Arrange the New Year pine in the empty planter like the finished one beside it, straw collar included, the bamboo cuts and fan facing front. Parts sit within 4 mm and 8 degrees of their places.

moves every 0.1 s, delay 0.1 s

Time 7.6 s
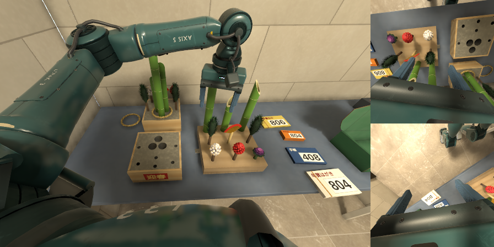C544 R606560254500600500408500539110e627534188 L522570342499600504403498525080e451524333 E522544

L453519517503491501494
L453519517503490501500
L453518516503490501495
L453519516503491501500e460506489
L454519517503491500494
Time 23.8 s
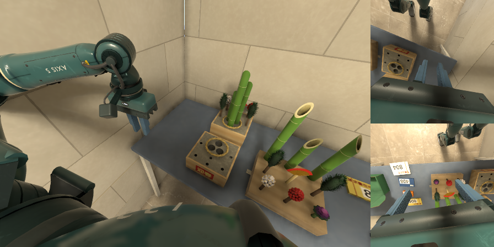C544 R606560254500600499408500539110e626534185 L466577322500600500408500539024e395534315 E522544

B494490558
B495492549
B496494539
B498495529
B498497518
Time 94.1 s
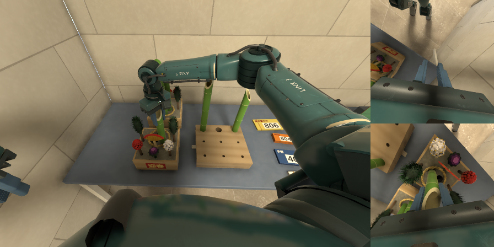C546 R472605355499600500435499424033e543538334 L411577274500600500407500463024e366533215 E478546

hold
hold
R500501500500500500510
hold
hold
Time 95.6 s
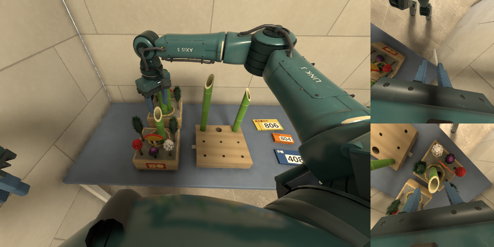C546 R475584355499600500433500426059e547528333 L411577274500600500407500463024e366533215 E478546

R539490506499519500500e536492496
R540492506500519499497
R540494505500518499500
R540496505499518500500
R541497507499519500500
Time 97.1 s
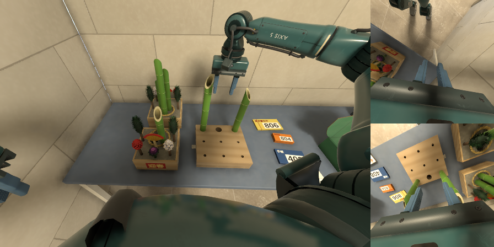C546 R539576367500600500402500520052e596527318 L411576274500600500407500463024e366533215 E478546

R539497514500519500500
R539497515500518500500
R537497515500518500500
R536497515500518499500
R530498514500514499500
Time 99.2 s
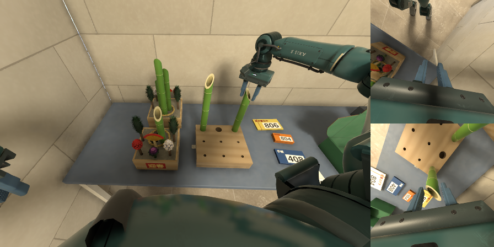C546 R570592379500600499427501568043e604533312 L411576274500600500407500463024e366532215 E478546

R500516500
R500512500
R500506500
hold
hold
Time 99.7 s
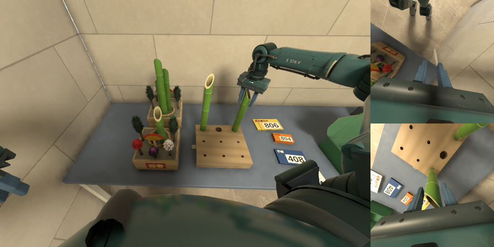C546 R570599379500600500427501568043e604535312 L411576274500600500407500463024e366532215 E478546

R500500499500500500496
hold
R501500500
R501500500500500500496
R500500500
R500500500500500500496
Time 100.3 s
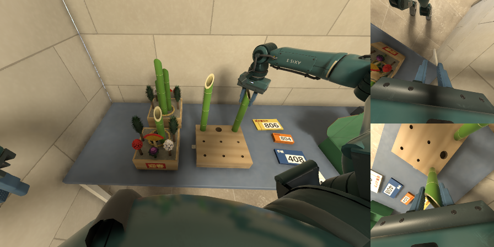C546 R570599379500600500427500568035e604535312 L411576274500600500407500463024e366532215 E478546

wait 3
R500500500500500500496
hold
hold
R500490500
R500479500
R500470501
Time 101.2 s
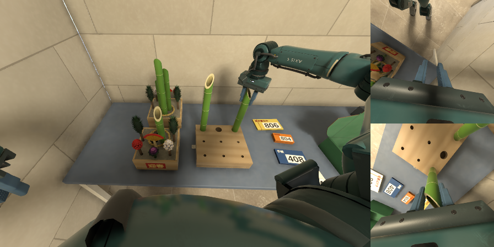C546 R570596379500600499427501568033e604535312 L411576274500600500407500463024e366532215 E478546

R497467499501501500500
R483474492501503500500
R469482484500506500500e497491502
R459488480500509500500
R454491479500512500500
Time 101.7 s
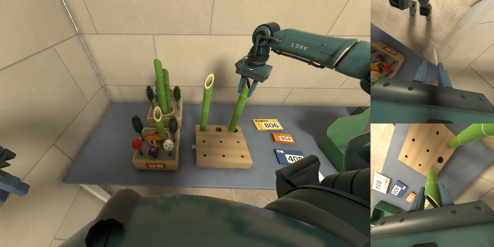C546 R561583374501600500431500573033e604531312 L411577274500600500407500463024e366533215 E478546

R452492479499512501500
R452492482499512501500
R452492485500512500500
R451492489500512500500e472489518
R449492494500512500500e468487518
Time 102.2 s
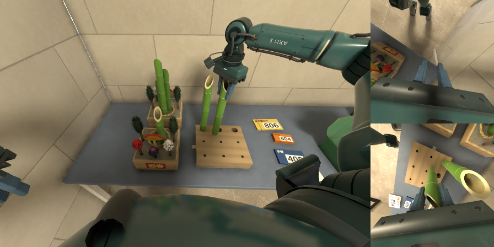C546 R535579365501600500449500586033e596528318 L411577274500600500407500463024e366533215 E478546

R449492498500512501500
R450493501500512501500
R449493503500512500500
R449494506501512500500
R449494507501512500500
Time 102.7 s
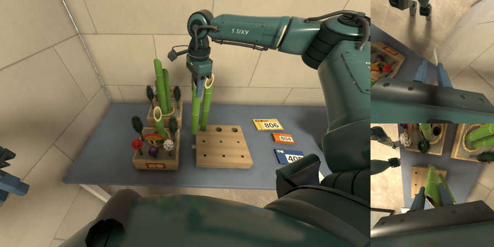C546 R508575365501600500470501595033e576523328 L411576274500600500407500463024e366532215 E478546

R449494507500512501500
R449494507500512501500
R449495506501512500500
R449495504501512500500e447495497
R450495497501512500500
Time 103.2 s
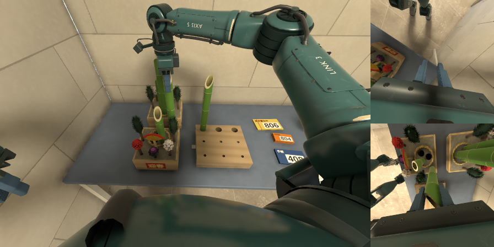C546 R480573369500600500492500600033e549521332 L411576274500600500407500463024e366532215 E478546

R453495489501511500500
R464498477501510500500
R477499470500510501500
R491501472500507501500
R499503479
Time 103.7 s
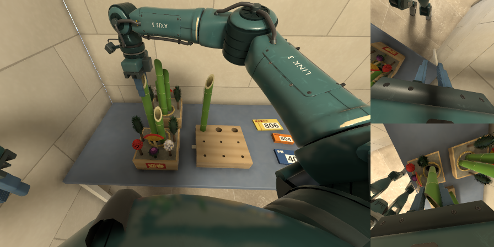C546 R461572359500600500512500599033e530520329 L411577274500600500407500463024e366533215 E478546

R501503489500501500500
hold
hold
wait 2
R500504500
R501509500
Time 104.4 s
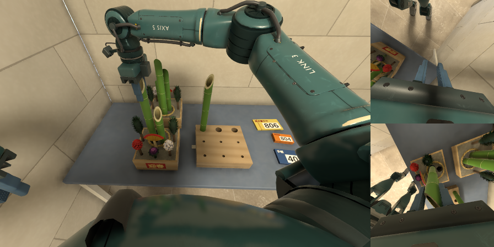C546 R461573355500600501513500599033e532519329 L411577274500600500407500463024e366533215 E478546

R501512500499501500500
R501512500
R501511500
R501509500
R500508500
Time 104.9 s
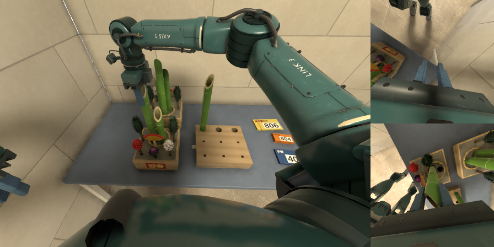C546 R461578355500600500514500599033e533522330 L411577274500600500407500463024e366533215 E478546

R500509500
R500513499
R500517499
R500518500
R500518500
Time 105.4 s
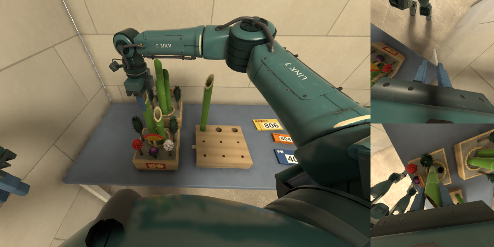C546 R461585354500600500514500599033e533525331 L411577274500600500407500463024e366533215 E478546

R500514500
R500509500
R500505500
hold
hold
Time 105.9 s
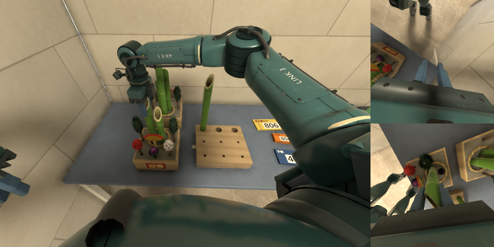C546 R461591355500600500514500599033e532528331 L411577274500600500407500463024e366533215 E478546

R500501499500500500510
hold
hold
hold
R500494500500500500514
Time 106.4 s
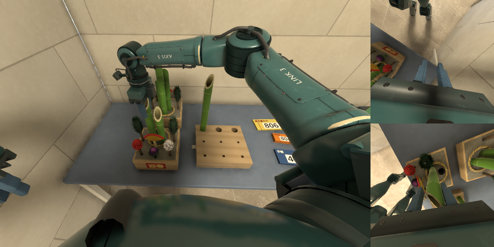C546 R461592354500600500514500599043e533528331 L411577274500600500407500463024e366533215 E478546

R500485501
R500474501500500500507
R500466500
R501462500
R503462501
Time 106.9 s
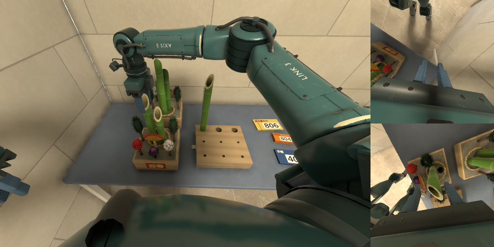C546 R461582355500600500514500599059e533524331 L411577274500600500407500463024e366533215 E478546

R514468504
R531477509500499500500
R544485514500499500497e538491503
R549489517500499500500e541494502
R548491519500499500496e539497500
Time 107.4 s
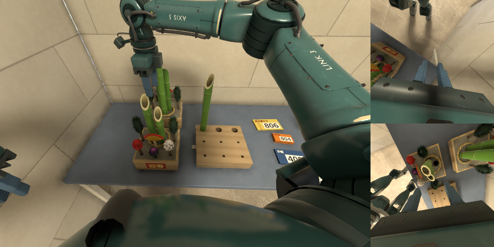C546 R473567358499600500513500599059e543516330 L411577274500600500407500463024e366533215 E478546

R546493520500499500497e535499499
R547494521499499499496e532501498
R547495523499499499500e530502497
R547495523500499500500e529502496
R546495522500498500500
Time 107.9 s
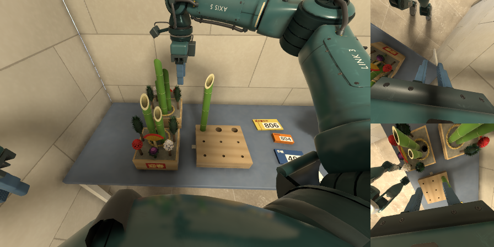C546 R499563369499600499511501599051e562516330 L411577274500600500407500463024e366533215 E478546

R545494521
R542494520
R535496516501499499500
R525499511
R514501506
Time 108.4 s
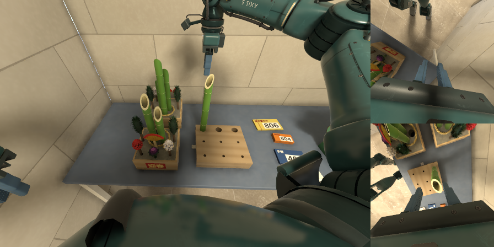C546 R521560379499600500509500600051e574518327 L411577274500600500407500463024e366533215 E478546

R506502502
hold
hold
hold
hold
R499508499499501500500
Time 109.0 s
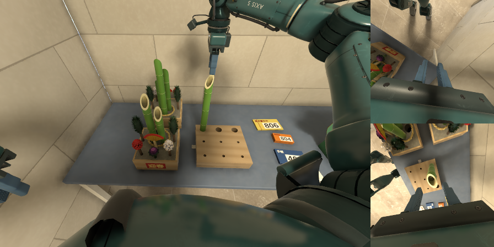C546 R525560381500600500508500600051e576518326 L411577274500600500407500463024e366533215 E478546

R498517499499502500497
R499525499
R499528499500500500497
R500530499
R500530500
